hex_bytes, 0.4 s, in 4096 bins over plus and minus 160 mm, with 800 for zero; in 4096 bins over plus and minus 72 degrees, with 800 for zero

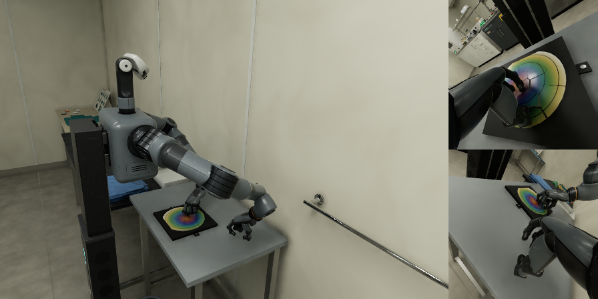R 102 806 1096, 0 100 0, -79 0 62, 20, tips 17 21 108, 26 71 109, 6 44 75, -13 41 66. L -129 835 1315, 2 100 1, 53 -2 85, 17, tips 16 -23 109, 26 -67 109, 6 -45 64, -14 -43 56. Base. Camera 854, 1 34 94, 100 -4 0

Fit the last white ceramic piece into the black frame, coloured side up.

800800800800800800CA780080080080080080080080080080080080080C7E9814800800800FA9800800800800800800800800800800800800800800800
